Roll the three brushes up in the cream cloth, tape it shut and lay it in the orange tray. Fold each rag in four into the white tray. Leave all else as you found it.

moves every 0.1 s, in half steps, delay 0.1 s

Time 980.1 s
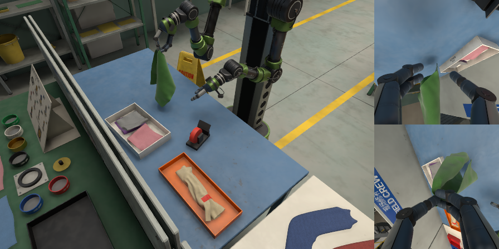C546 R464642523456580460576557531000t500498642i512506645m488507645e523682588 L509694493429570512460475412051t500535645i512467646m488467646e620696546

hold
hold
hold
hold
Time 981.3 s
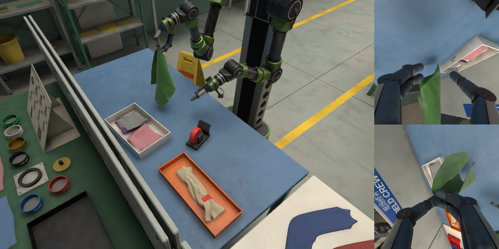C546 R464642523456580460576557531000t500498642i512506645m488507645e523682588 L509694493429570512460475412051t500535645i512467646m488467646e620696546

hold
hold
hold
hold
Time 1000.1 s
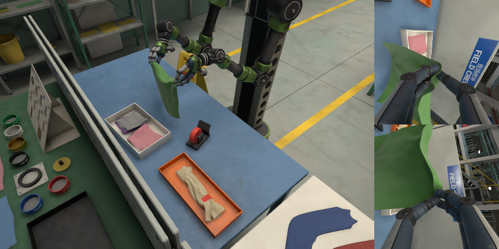C546 R452661524469512406489401491000t500498642i512505645m488505645e523691613 L486661480427552455462415463000t500505646i512497647m488496647e600695537

hold
hold
hold
hold
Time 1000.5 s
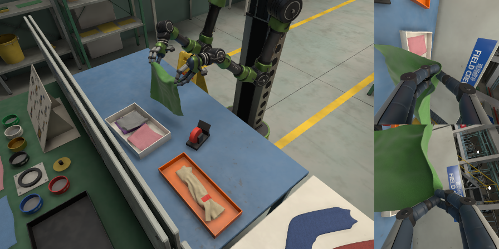C546 R453661524470511405489401492000t500498642i512505645m488505645e523691614 L486661480428552454462415464000t500505646i512497647m488496647e600695537

R504498500
hold
hold
hold
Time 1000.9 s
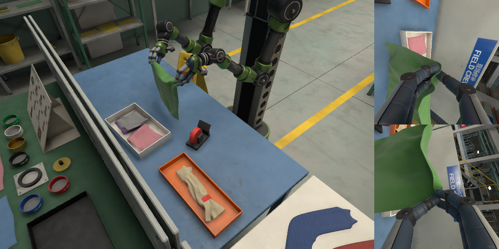C546 R453661524470511405489401492000t500498642i512505645m488505645e523691614 L486661480428552454462415463000t500505646i512497647m488496647e600695537

hold
hold
hold
hold
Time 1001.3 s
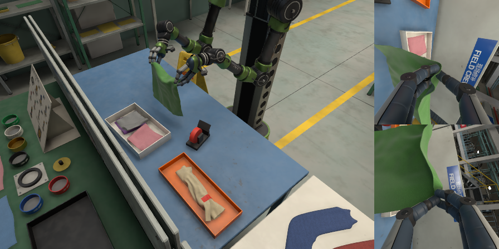C546 R453661524470511405489401492000t500498642i512505645m488505645e523691614 L486661480428552454462415463000t500505646i512497647m488496647e600695537

hold
hold
hold
hold
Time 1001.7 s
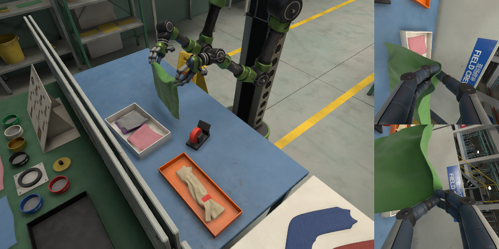C546 R453661524470511405489401492000t500498642i512505645m488505645e523691614 L486661480428552454462415463000t500505646i512497647m488496647e600695537

hold
hold
hold
hold
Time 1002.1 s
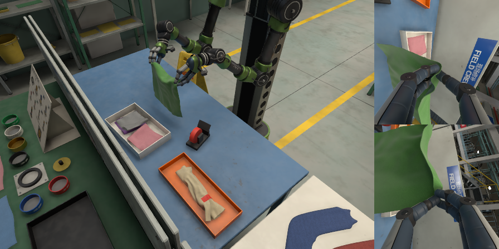C546 R453661524470511405489401492000t500498642i512505645m488505645e523691614 L486661480428552454462415463000t500505646i512497647m488496647e600695537

hold
hold
R503504501 L503502501
R504510502501500497500 L504510502
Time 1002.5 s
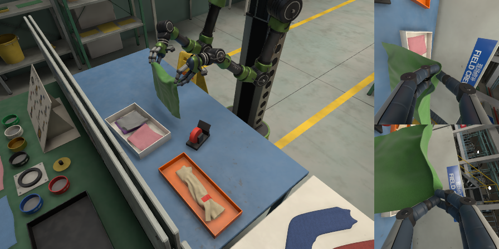C546 R453661524470511405489401492000t500498642i512505645m488505645e523691614 L486661480428552454462415463000t500505646i512497647m488496647e600695537

R505522504 L507522503502502499500
R508534505 L508534505
R511546507503500498500 L511546507
R513554509503500498500 L514554510500502500500
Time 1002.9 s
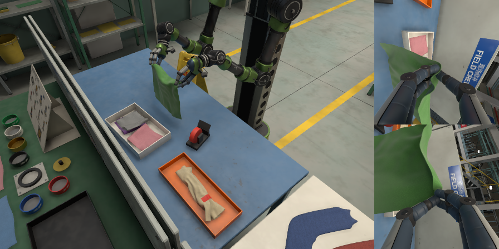C546 R453664524470512405488401492000t500498642i512505645m488505645e525692615 L487664480427552455462415463000t500505646i512497647m488496647e602695538

R517554513504500495500 L517556513500504500500
R521554515504500495500 L520554513
R525550517504500495500 L525550517
R527550521504500495500 L529550520500502500500
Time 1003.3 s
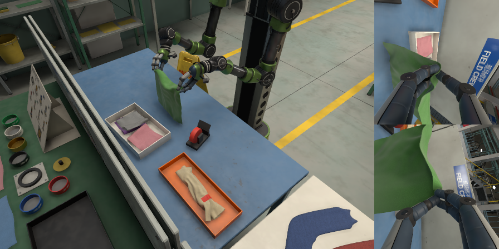C546 R456674526470515406485402489000t500498642i512505645m488505645e530694618 L489673482427552456461415464000t500505646i512497647m488496647e610696541

R531548523504500495500 L532548525
R535546525504500495500 L535546525500502500500
R536542527504500495500 L536544527500502500500
R539542528504500495500 L538544526500502500500
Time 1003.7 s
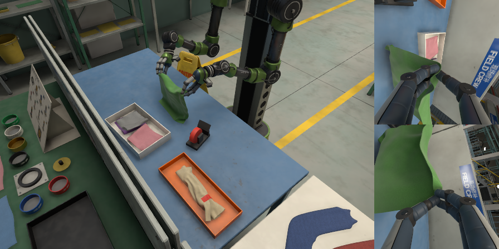C546 R460681529470517406483402487000t500498642i512505645m488505645e537695623 L493681485427552457461415464000t500505646i512497647m488496647e618696544

R539540528504500495500 L539542528
R540540529502500496500 L540540529500502500500
R540538529502500496500 L541538531
R541536531502500496500 L541536531500502500500
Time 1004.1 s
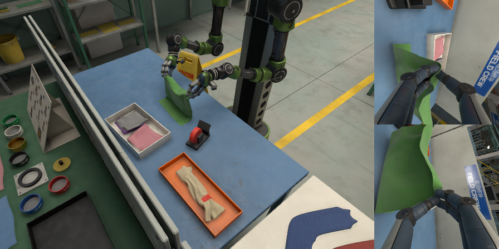C546 R467690534471521407480403485000t500498642i512505645m488505645e545696628 L500689490426552458460415464000t500505646i512497647m488496647e628695547

R544534532504500495500 L543536530
R544534532 L543534530500502500500
R544534532502500496500 L544534532500502500500
R544534532502500496500 L544534532
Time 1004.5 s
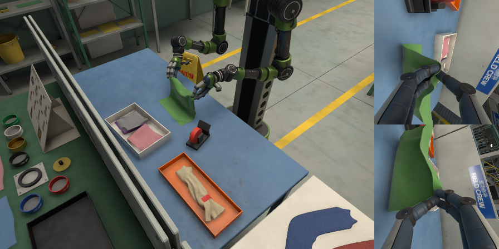C546 R474696540471523407477404483000t500498642i512505645m488505645e553696634 L507696495426553459460415465000t500505646i512497647m488496647e637693549

R544534532504500495500 L544534532500502500500
R544532532504500495500 L545534533
R544532532504500495500 L545532533498502501500
R545530533502500496500 L545532533498502501500
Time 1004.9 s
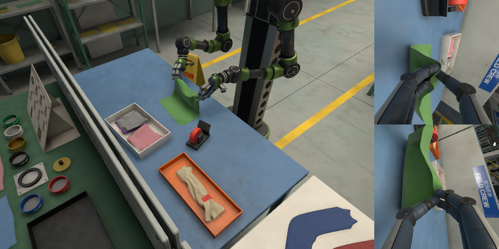C546 R481702545472526407475405481000t500498642i512505645m488505645e561695639 L514702500425553459459416465000t500505646i512497647m488496647e647690551

R545530533502500496500 L545530533
R546528535504500495500 L545530533
R545528533504500495500 L545530533500502500500
R545528533504500495500 L545530533
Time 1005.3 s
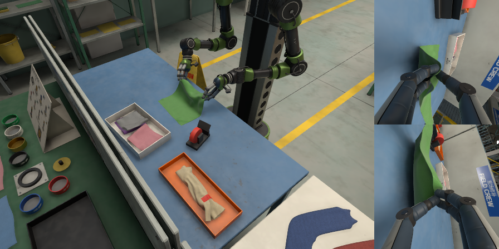C546 R487707550472527408473406480000t500498642i512505645m488505645e569693644 L521706506425552460460415466000t500505646i512497647m488496647e656687550

R546528532504500495500 L545530533498502501500
R547528534504500495500 L546530532
R546528535504500495500 L547528534498502501500
R546528535503500493500 L546526535
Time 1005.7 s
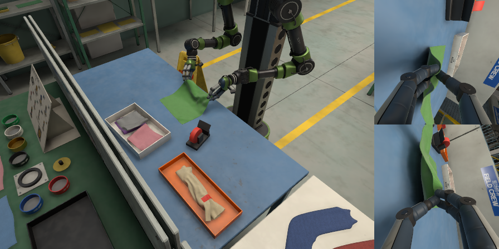C546 R496712557473531409470407477000t500498642i512505645m488505645e578690649 L530712512424552460459415467000t500505646i512497647m488496647e664683546

R545526533 L546528535498502501500
R545526533504500495500 L545528533499502503500
R545528533504500495500 L544528532
R544530532504500495500 L544530532498502501500
